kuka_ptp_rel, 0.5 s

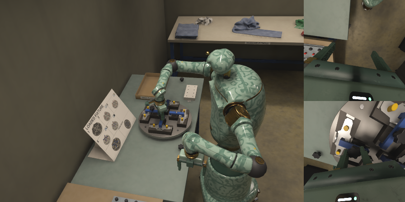R joints 100 25 -96 99 -121 102 20, 477 -82 948, -1 0 -100, 38 -93 0, 35. L joints 132 94 -107 121 -133 133 -131, 342 451 1045, 0 0 -100, -94 34 0, 110. Torso joints 302. Base. Camera 453 1275 2126, 4 -79 -61, -100 1 -9

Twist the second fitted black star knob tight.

R: PTP_REL {A1 -5.77, A2 0.17, A3 7.24, A4 -0.11, A5 -7.78, A6 7.44, A7 55.84}
R: GRIP(0.1)
L: PTP_REL {A1 -0.02, A2 -0.01, A3 -0.03, A4 -0.08, A5 0.02, A6 -0.07, A7 -0.03}
